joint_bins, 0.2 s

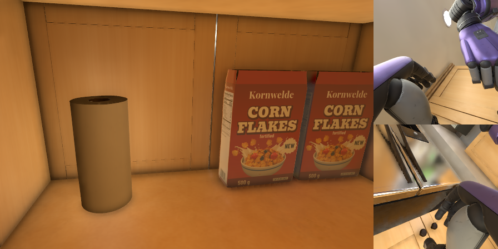R joints 113 16 -67 108 -123 78 125, 740 73 58, 100 0 0, 0 82 -57, 36, tips 26 39 207, 26 126 209, 11 76 130, -17 71 115, -37 68 104. L joints 66 37 -2 123 -104 52 145, 660 269 187, 91 -42 -2, 29 66 -69, 163, tips 25 10 218, 37 -180 219, 7 -178 219, -22 -182 213, -48 -176 182. Torso joints 784. Camera 1490 -53 310, -94 19 -27, 19 98 2

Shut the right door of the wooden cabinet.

130 129 126 128 129 127 129 55 128 128 128 128 128 128 128 128 128 128 128 128 128 128 128 128 128 128 128 128 128 128 248 128 128 128 128 128 128 128 128 128 128 128 128 128 128 128 128
